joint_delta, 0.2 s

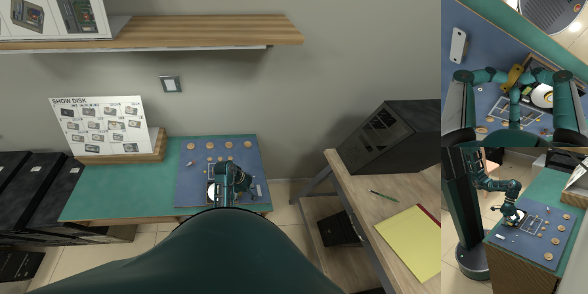R joints -5 2 108 -41 -102 -107, 397 -44 909, 0 -1 -100, -17 99 -1, 22, tips 0 -21 137, 16 9 136, -16 9 136. Torso joints 788. Base. Head 7 54. Camera 102 9 1673, 58 7 -81, 12 -99 0

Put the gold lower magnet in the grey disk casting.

R461497510494468522485t500503498i498499499m502499499 B500500500
